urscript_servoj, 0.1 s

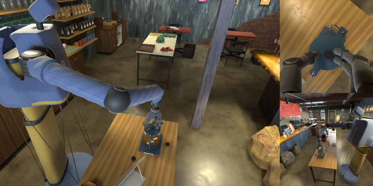R joints 86 37 -108 93 -65 0 132, 788 -192 190, -2 12 -99, 97 22 1, 46, tips 0 -35 176, 15 32 178, -15 35 178. Torso joints 918. Base. Camera 585 -1206 1146, 8 84 -53, 100 -8 3
servoj([1.5053, 0.6422, -1.8903, 1.6147, -1.1277, 0.0068, 2.3098])
rq_move(179)
set_thumb([0.000, -0.035, 0.176])
set_index([0.015, 0.032, 0.178])
set_middle([-0.015, 0.035, 0.178])
set_torso([0.918])
set_base([0.000, 0.000, 0.0000])

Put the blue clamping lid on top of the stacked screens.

servoj([1.5129, 0.6457, -1.8853, 1.6224, -1.1372, 0.0112, 2.3143])
rq_move(177)
set_thumb([0.000, -0.034, 0.176])
set_middle([-0.015, 0.037, 0.178])
set_base([0.000, 0.000, -0.0001])
